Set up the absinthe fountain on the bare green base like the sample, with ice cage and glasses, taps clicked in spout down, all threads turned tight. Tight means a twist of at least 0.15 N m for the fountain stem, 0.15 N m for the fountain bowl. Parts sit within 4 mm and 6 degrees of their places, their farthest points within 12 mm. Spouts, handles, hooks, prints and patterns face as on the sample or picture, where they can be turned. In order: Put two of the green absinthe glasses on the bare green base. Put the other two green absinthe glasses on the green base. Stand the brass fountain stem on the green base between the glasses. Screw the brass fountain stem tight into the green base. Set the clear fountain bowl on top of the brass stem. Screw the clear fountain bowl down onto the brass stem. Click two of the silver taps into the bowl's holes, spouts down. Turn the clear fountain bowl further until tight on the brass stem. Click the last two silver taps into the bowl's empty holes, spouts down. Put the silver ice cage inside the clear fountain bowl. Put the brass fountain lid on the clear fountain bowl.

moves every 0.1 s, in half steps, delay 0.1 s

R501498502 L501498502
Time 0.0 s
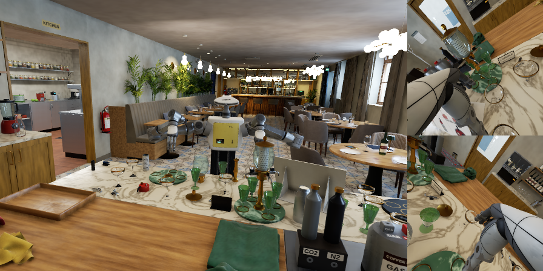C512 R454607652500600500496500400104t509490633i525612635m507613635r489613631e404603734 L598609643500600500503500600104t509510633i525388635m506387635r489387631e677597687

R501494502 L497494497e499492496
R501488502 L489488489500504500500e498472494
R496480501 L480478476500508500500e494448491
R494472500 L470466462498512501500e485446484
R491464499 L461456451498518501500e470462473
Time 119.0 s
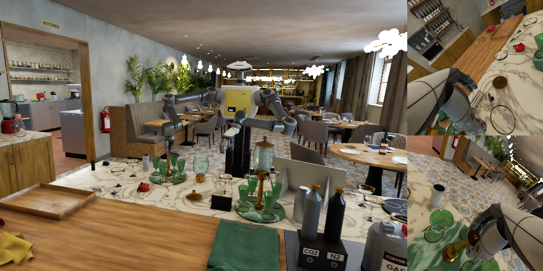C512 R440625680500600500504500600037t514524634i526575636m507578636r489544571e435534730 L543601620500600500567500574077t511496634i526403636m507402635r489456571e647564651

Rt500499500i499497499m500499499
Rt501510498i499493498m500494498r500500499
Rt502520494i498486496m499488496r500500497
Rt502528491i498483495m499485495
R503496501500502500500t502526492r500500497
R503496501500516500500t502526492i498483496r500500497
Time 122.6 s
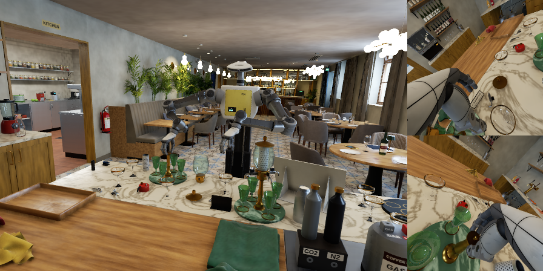C512 R441625680501600500421501438032t514525634i525571635m506574634r489546560e429549777 L543601620500600500567500574077t511496634i526403636m507402635r489456571e647564651

R499496503501538504500t502528492
R497498503501530502500t502529491m500489496
R497498503501526502500t502529491
R499498503501524502500t502529491
R499498503501524502500t502529491
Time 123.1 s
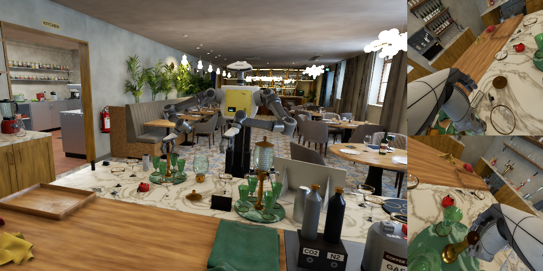C512 R441625680501600500406501466032t514525634i526571635m507574635r489546560e432558771 L543601620500600500567500574077t511496634i526403636m507402635r489456571e647564651

R499498503501524502500t502529491
R499496503501524502500t502529491
R499496503501526502500t502529491e508514476
R499498503501526502500t502529491
R499496503501526502500t502529491
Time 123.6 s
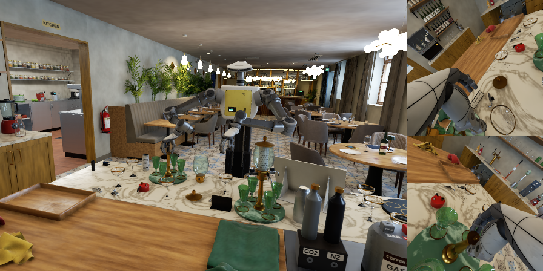C512 R441625679500600500401500487031t514525634i526571635m508574635r489546560e435562766 L543601620500600500567500574077t511496634i526403636m507402635r489456571e647564651

R500496504500526500500t502529491i498488496
R500496506500526500500t502529491
R500496506501520502500t502529491
R500496506501514502500t502528491m498487496
R501496508501512502500t502528492
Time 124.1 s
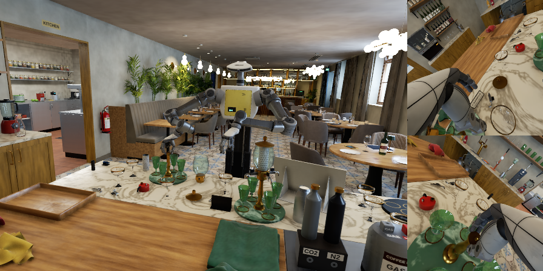C512 R441625679500600500400500505030t515526634i526569635m508576635r489546560e437566762 L543601619500600500567500574077t511496634i526403636m507402635r489456571e647564651

R501496508501512502500t502528492
R501496508500510500500t502528491m499486495
R499496509502510499500t502527491i497490497
Rt502527492
R501496508501506502500t502527492
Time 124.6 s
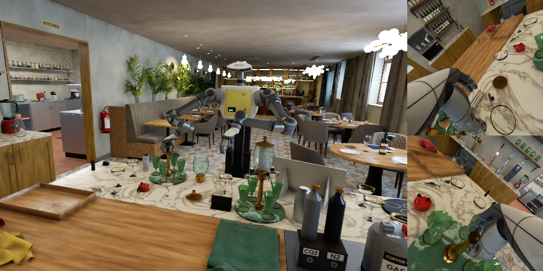C512 R441625679501600500401501513030t515526634i527569635m508576635r489546560e438568760 L543601619500600500567500574077t511496634i526403636m507402635r489456571e647564651

Rt502527492
Rt502527492
Rt502527492
Rt502527492
Rt502527492
R499498509t502527492
R503496503500500500500t502527492
R503496503t502527492
Rt502526492
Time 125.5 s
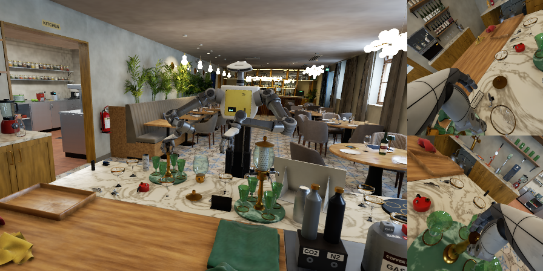C512 R441625679500600500401500513029t515527634i526569635m507576635r489546560e438568760 L543601620500600500567500574077t511496634i526403636m507402635r489456571e647564651

Rt502526491
Rt502526491
R503496501500500500500t502526491m499485494
Rt502526492
R503496503t502526492
Rt502526492
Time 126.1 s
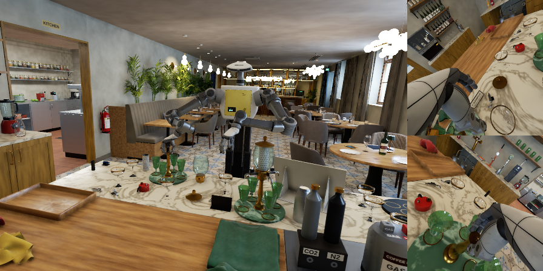C512 R441625678500600500401501512029t515527634i526569635m507577635r489546560e438568760 L543601620500600500567500574077t511496634i526403636m507402635r489456571e647564651

R503498501500500500500t502526492
Rt502526492
Rt502526492
Rt502526492
Rt501519495i499493498m500489497
Rt500505499i500498499m500497499
Rt500499500i500501500m500501500
hold
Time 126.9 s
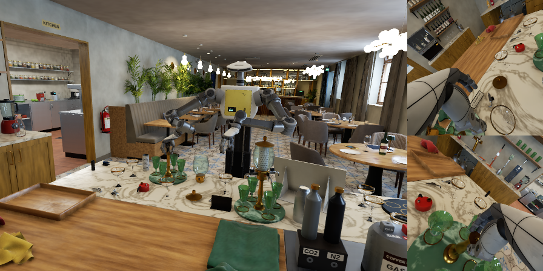C512 R441625678501600500401501511030t515527634i526569635m507577635r489546560e438568760 L543601620500600500567500574077t511496634i526403636m507402635r489456571e647564651

Ri499501500
Rt500499500i500501500m500501500
Rt500497500i500504500m500503500
Rt499493500i500511500m500507500r500499504
Rt499492500i499514500m500509500r500499506
Rt499494500i499510500m500506500r500499506
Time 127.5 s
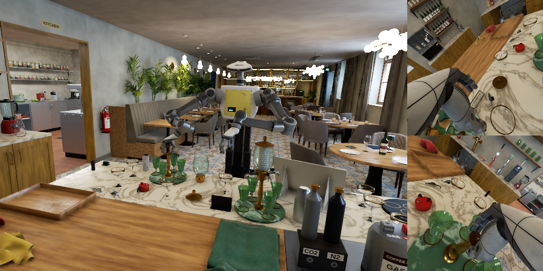C512 R441626678501600500401501512039t514522634i526575635m507582635r489546561e438568760 L543601620500600500567500574077t511496634i526403636m507402635r489456571e647564651

Rm500502500r500499506
Rm500498500r500499505
R503496503500498500500m500497500r500499504
R500496506501486502500
R497496510501466502500
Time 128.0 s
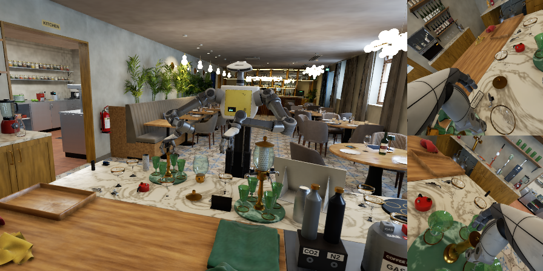C512 R441625678501600500401501511052t513516634i525585635m507586635r489544570e438568760 L543601620500600500567500574077t511496634i526403636m507402635r489456571e647564651

R499498509500442500500t500501500r500500501
R502498506500420500500e467438554
R503496503500404500500
R503498503499394498500
R503498503499390498500e474410560
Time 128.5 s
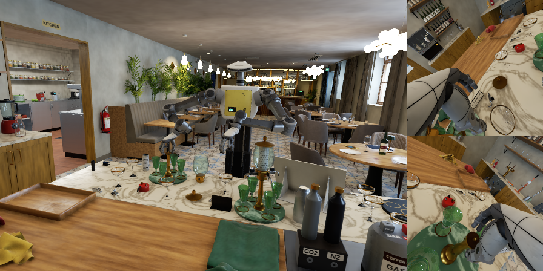C512 R440625680499600501412500453051t513517634i525585635m507585635r489544571e431555772 L543601620500600500567500574077t511496634i526403636m507402635r489456571e647564651

R504496505499388498500
R504496505499388496500
R503496503499396496500
R501496502497426497500
R500494500497454499500
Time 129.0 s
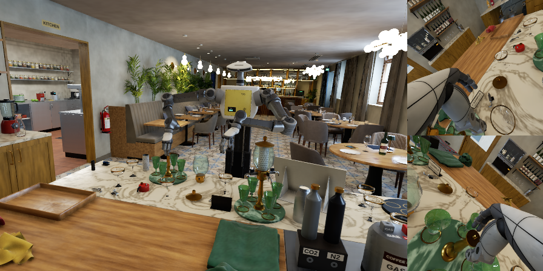C512 R441626680499600502495502400051t513517634i525585635m507585635r489544571e426532780 L543601620500600500567500574077t511496634i526403636m507402635r489456571e648564651

R501496502499466498500
R503496501499468498500
R503496501500468500500e498460456 Le497500499
R501498502500468500500
R501498502501470502500e502462445
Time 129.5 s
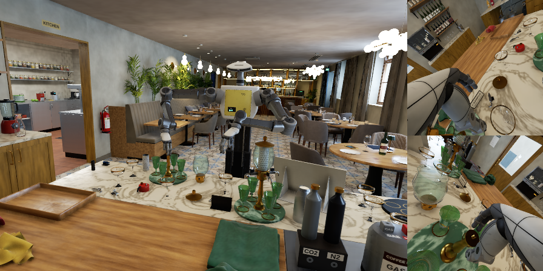C512 R440625680500600500531500405051t513517634i525585635m507585635r489544571e425521772 L543601620500600500567500574077t511496634i526403636m507402635r489456571e648564651

R503496501501470502500
R508498503502466499500
R510496503502466499500e499532496
R506496504502466499500e499540503
R503496503502466499500
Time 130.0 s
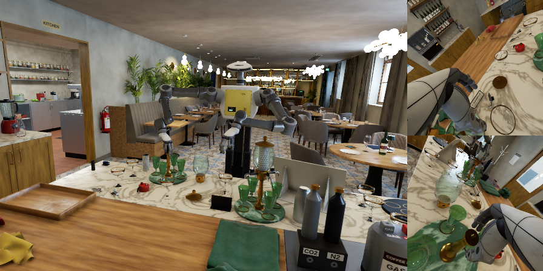C512 R440625680499600500558500419051t513517634i525585635m507585635r489544571e425517766 L543601620500600500567500574077t511496634i526403636m507402635r489456571e647563651

R504496500502462499500
R503498501502464499500
R503498501500478500500
R503498501500492500500
hold
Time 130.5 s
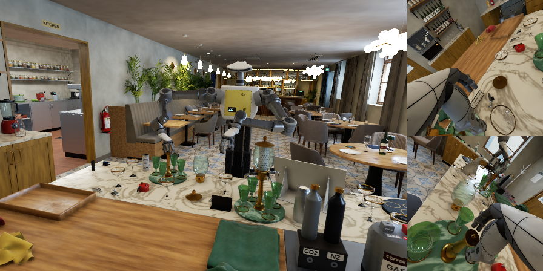C512 R440625680500600500580500439051t513517634i525585635m507585635r489544571e425524764 L543601619500600500567500574077t511496634i526403636m507402635r489456571e648564651

hold
hold
R503498501
hold
R501500502
hold
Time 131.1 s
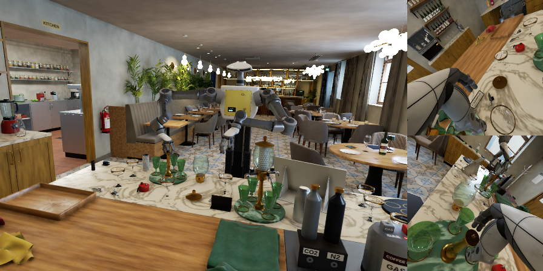C512 R440625680500600500580500440051t513517634i525585635m507585635r489544571e425524763 L543601620500600500567500574077t511496634i526403636m507402635r489456571e648564651

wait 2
Rt500503500i500497500m500497500
Rt501505500i500495500m500495500
hold
Rt501504500i500495500m500495500
Rt501503500i500496500m500495500
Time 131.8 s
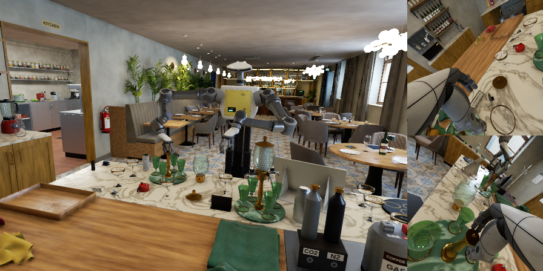C512 R440626680500600500580500440043t514521634i525581635m507580635r489544571e425524763 L543601620500600500567500574077t511496634i526403636m507402635r489456571e648564651

Rt500503500i500496500m500495500
Rt500503500i500496500m500495500
Rt501503500i500501500m499500500
Rt500500501i500501500m500501500
Rt501509498i500495499m500495498r500500499
Rt501519495i499489498m500489497r500500497
Rt502528491i499485496m499485495
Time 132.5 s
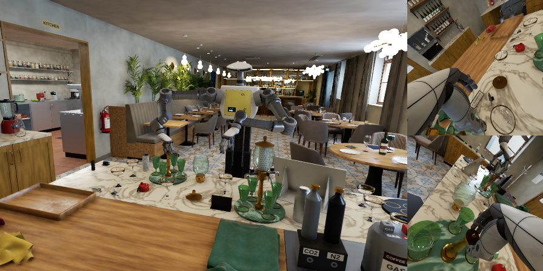C512 R440626680500600500580500440036t514525634i525578635m507576635r489544571e425524763 L543601620500600500567500574077t511496634i526403636m507402635r489456571e648564651

R503496501501508502500t502526492r500500497
R503496501501524502500t502527492i498485496m500486495r500500497
R503496503500536500500t502527492r500500497
R503496503500540500500t502527492r500500497
R504498505500538500500t502527491r500501497
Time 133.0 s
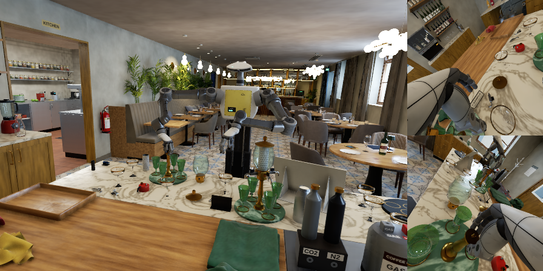C512 R440626680500600501573501431031t515527634i527575635m507573635r489544567e425522765 L543601620500600500567500574077t511496634i526403636m507402635r489456571e648564651

R505498507498530501500t502527491m499489496r500501497
R507498508500526500500t502527491m499491497r500501497
R507498508500526500500t502527491i497485496r500501497e501484491
R509498507500526500500t502526491e500488496
R511496506500526500500t502526492i497484496m500494498r500501498
